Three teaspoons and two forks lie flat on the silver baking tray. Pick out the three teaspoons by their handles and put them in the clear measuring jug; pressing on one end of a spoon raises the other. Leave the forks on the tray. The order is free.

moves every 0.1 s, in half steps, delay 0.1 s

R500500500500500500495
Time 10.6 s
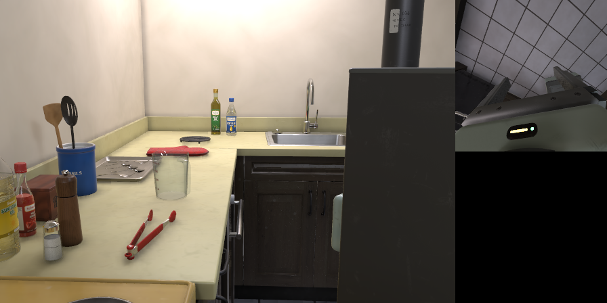C510 R680579568500600500566499425110e672512545

R493500509502502499500
R483500525506504500490
R465498550515508499500
R444496577523514498495
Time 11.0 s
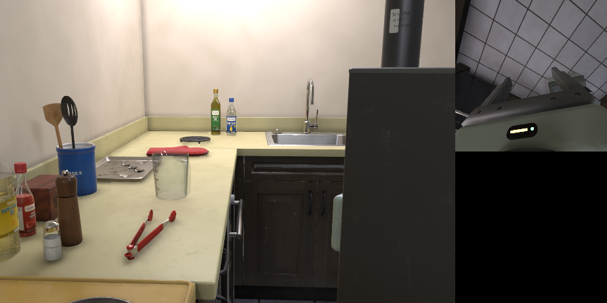C510 R678579572501600503564502424100e670512546

R425492590528518501500
R415488596530520502495
R408484594530522507500
R402482589529522509496
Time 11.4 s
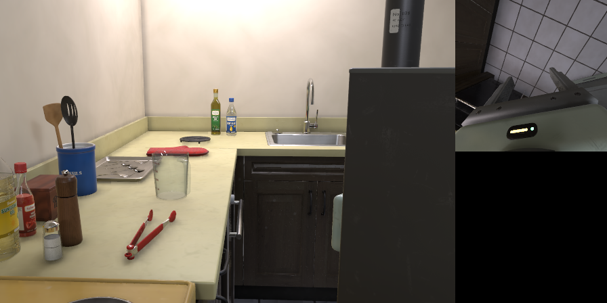C510 R661577591502597523553518417090e657512551

R397480582527520512500
R394476577529520515495
R392474572527520518500
R387474565524518519495
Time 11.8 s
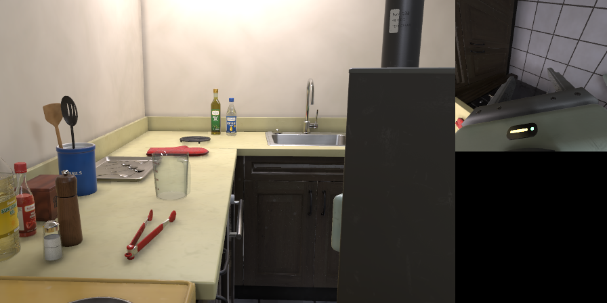C510 R636573611497590543535541416081e635512557

R383474558522518520500
R381472552521518522495
R379470547517516526500
R379472540516516528495
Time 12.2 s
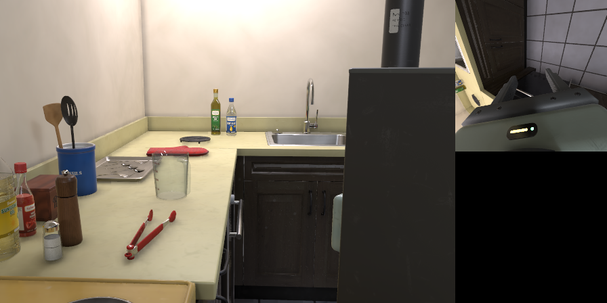C510 R610567622490582556516557420071e617512560

R376472533514516529500
R373472525512516530495
R373472519511514530500
R374474515507514532495
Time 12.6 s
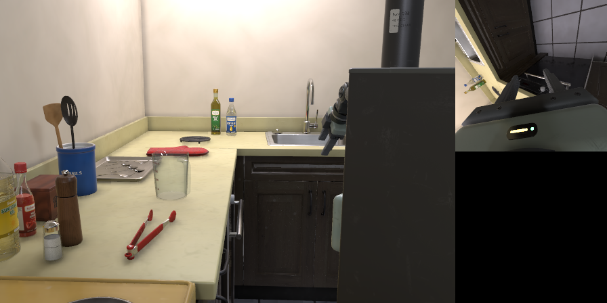C510 R583562628481574565493565424061e599512560

R372476509505512532500
R372476503503512533495
R373478494500512532500
R373480489499510532495
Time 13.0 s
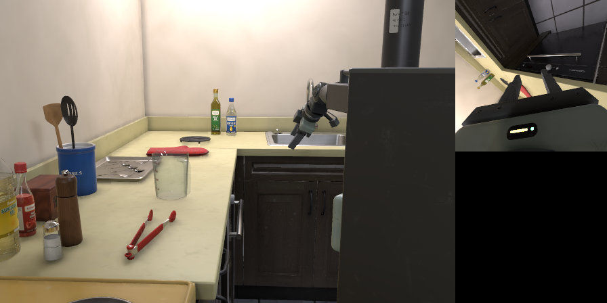C510 R559557629472568568473563427051e585512560

R372482485497510533500
R372484479492508532500
R372484473492508532500
R374486468490508531500
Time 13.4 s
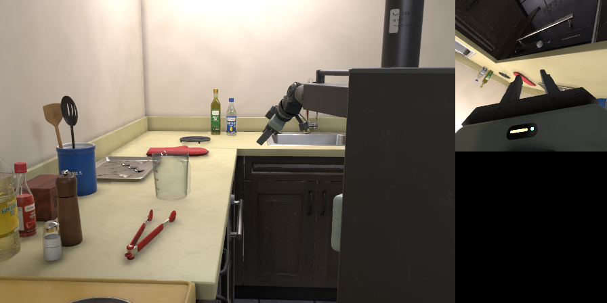C510 R531554625462562568454551427046e566512557

R377488463488506532500
R377490458485506531500
R380494453483506529500
R382494446480506528500
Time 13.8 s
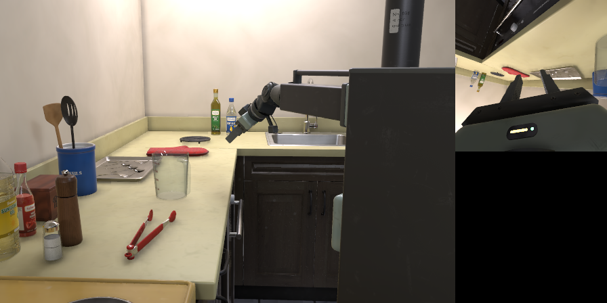C510 R501552615451559564439528426046e544512550

R383494444480506528500
R384494441480504526500
R393496442479504524500
R407496446480504522500
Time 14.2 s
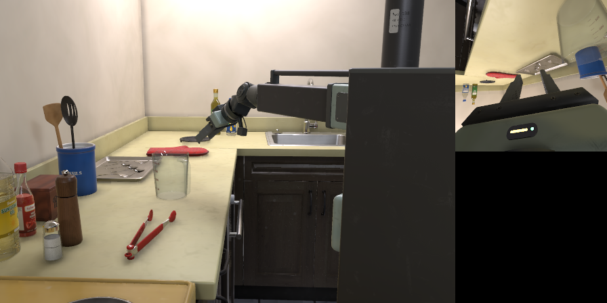C510 R478551604443558558433507427046e531512545

R430496457484502516500
R456496471491500510500
R478498485494500506500
hold
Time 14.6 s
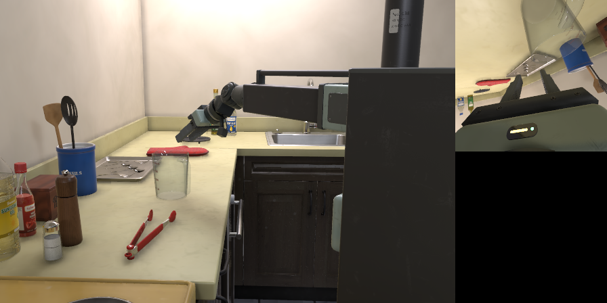C510 R465551596438557553431491428046e520512539

hold
hold
R500500500
R497510499496500495500
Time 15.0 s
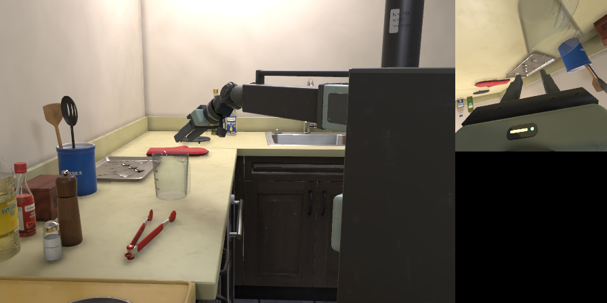C510 R465551596437557553431491428046e520512540

R494520496493500492500
R491532493489498487500
R490542491483498483500
R494544494481498481500
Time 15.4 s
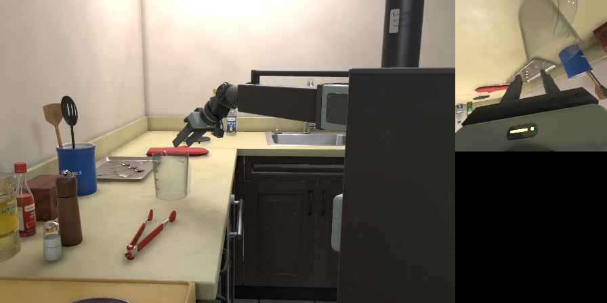C510 R463556594441565548431491428046e517512541

R499542496483498481500
R501540497483496481500
R501538496481496481500
R501534497483498483500
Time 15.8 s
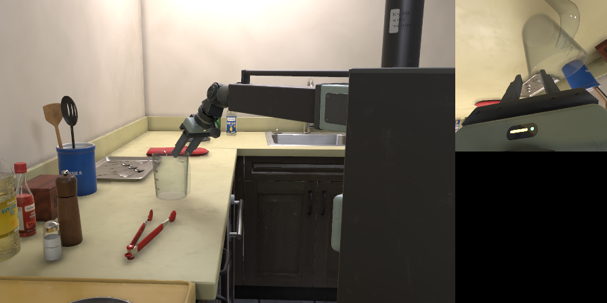C510 R463565594451578538431491428046e511512547

R501526497487498486500
R501518497490498491500
R502510499494500494500
R502506499
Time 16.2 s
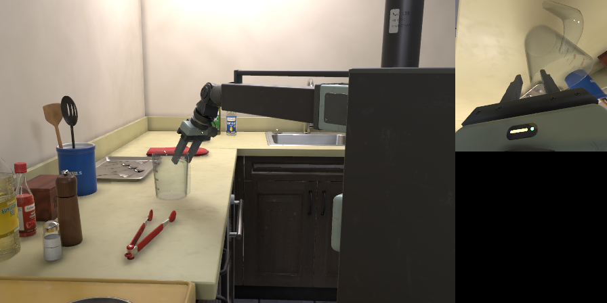C510 R463570593458586529431491428046e505512553

R500502500499500498500
hold
R500498500500500500460
R500498500500500500460
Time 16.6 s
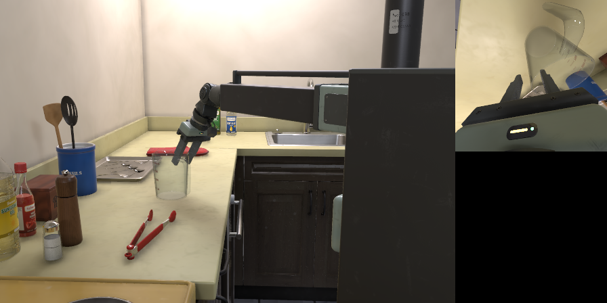C510 R463570593459586529431491428046e505512553

R500498500500500500460
R500498500500500500460
R500498500500500500489
hold
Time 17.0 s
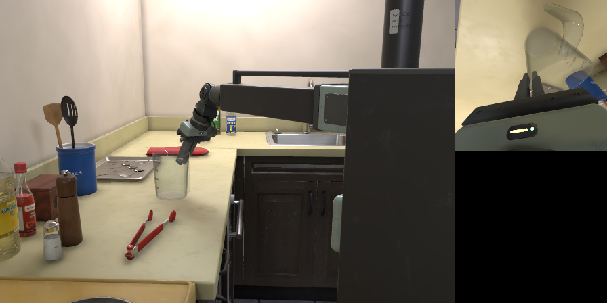C510 R463570593459586530431492428008e505512553

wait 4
R500494500e499494503
R500480500e499480503
R500464500e501466502
R502452499e503458501
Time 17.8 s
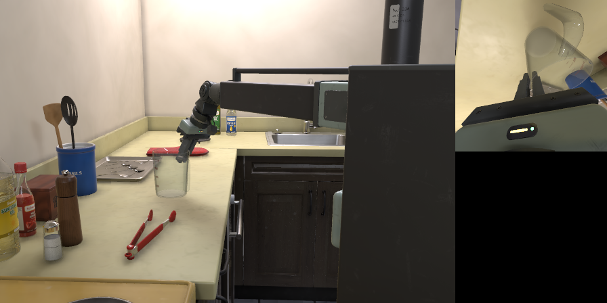C510 R463566593459586530431492428008e505508553

R502450499e504456499
R500456500e499456503
R500470500e499470503
R500488500498500501500
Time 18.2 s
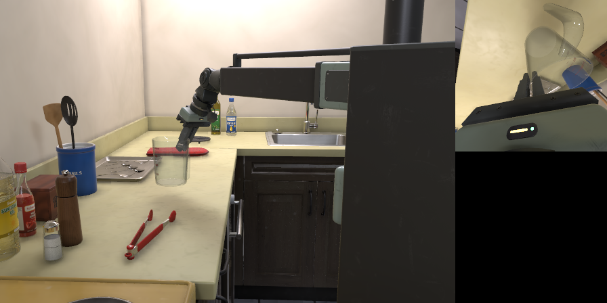C510 R463558593459586530431492428008e505501553

hold
hold
hold
R504500486500496500500
R507500470500494500500
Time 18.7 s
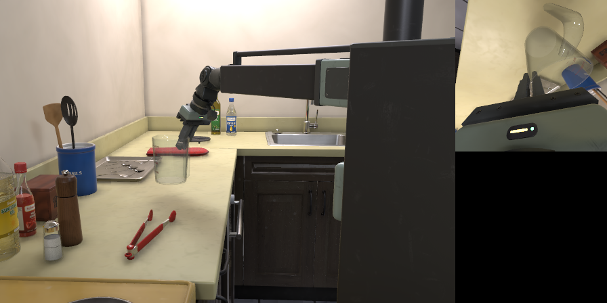C510 R463557593458586529431491428008e505500553

R511498445500488500500
R515498427498482501500
R517500416498480501500
R518500411500478500500
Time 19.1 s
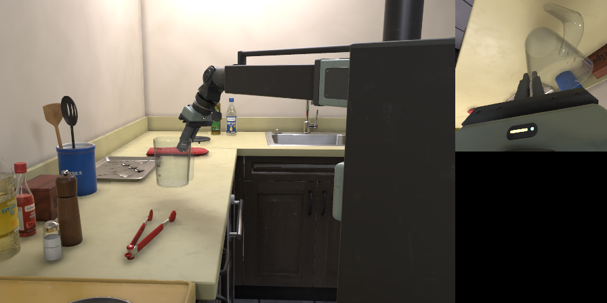C510 R465557583456586526438491422008e509500545

R517500409500478500500
R519500409498478501500
R517500409498478501500
R517500409498478501500
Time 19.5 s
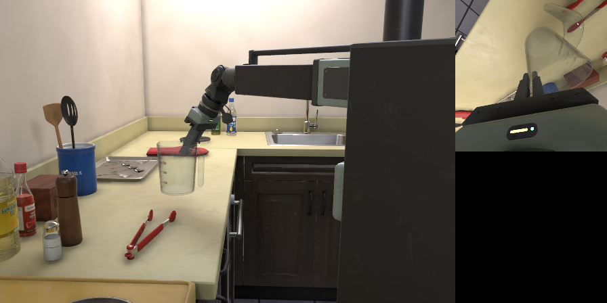C510 R470557561452586517453492412008e517500527

R517500409497480499500
R517500409499480498500
R515500410500478500500
R515498410498478501500
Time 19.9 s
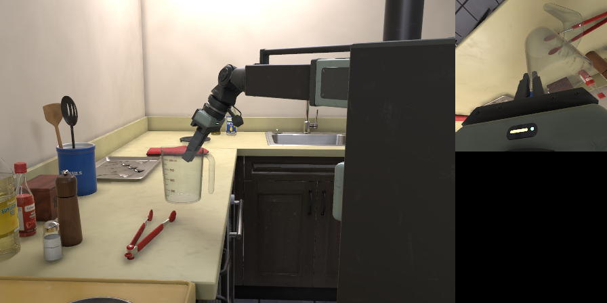C510 R473557541450586510467492406008e522500513

R518500411498478501500
R518500411497480499500
R514500419498482501500
R512500430498484501500
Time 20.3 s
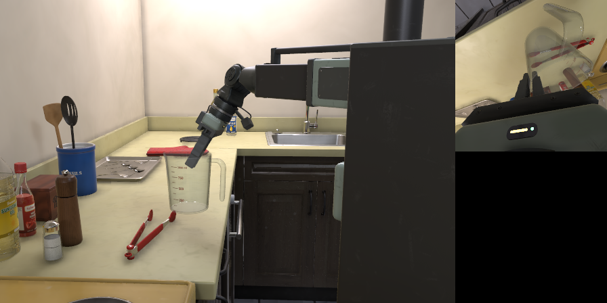C510 R477557522449586502482492402008e527500500

R508500451498488501500
R505500471500492500500
R502500487
hold
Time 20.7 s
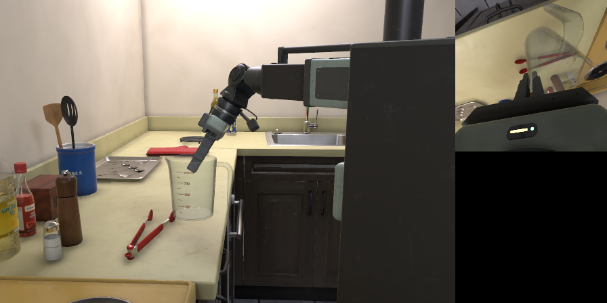C510 R479557512449586498490492401008e528500494

hold
hold
R502500487
R501500468497502499500
R499498449
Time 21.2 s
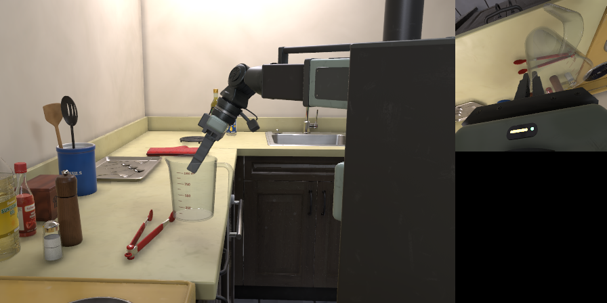C510 R479557511449586498490492401008e528500494

R500498439500502500500
R500500434500504500500
R502500438
R501500453498502501500
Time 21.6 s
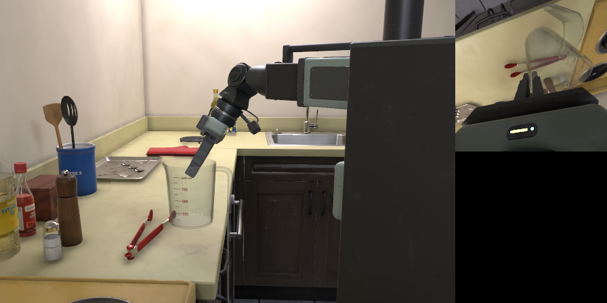C510 R479557499450587499488492401008e529499481

R501500472
R500500487
hold
hold
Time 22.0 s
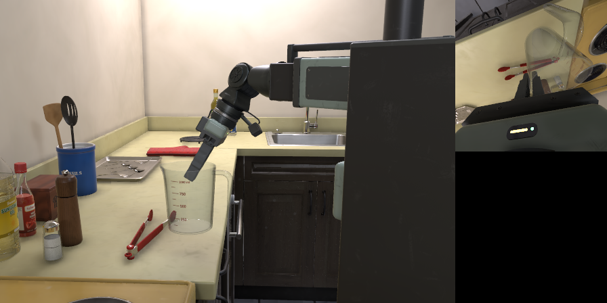C510 R479557492450586499487491401008e530499475

R500502500
R500510500e501512497
R500526500e501528497
R500542500e499538498
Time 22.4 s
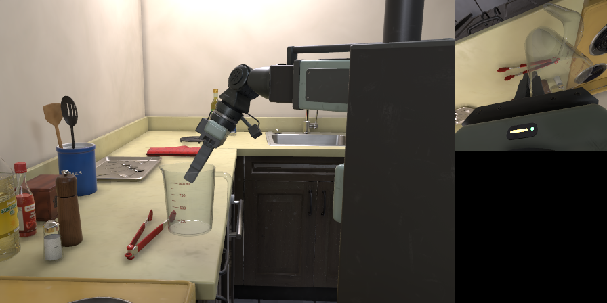C510 R478559492450586499487491401008e530500475

R500550500e497544499
R502546499e499544498
R502534499e504538499
R502516499e502520499
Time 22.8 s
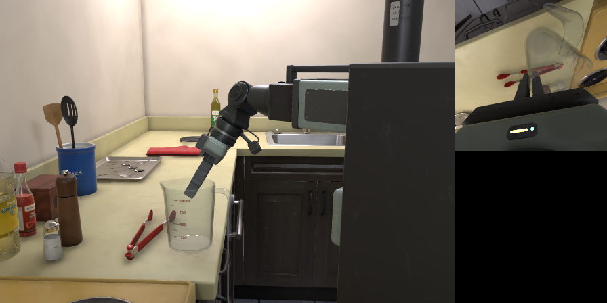C510 R479569492450586499487491401008e529510475

Re500504500
R500498500
hold
hold
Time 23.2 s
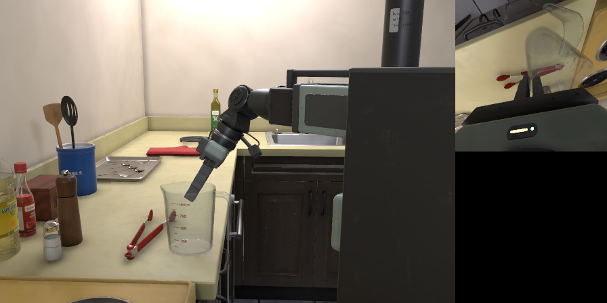C510 R478570492450586499487491401008e530512475

R500500500500500500532
hold
hold
hold
hold
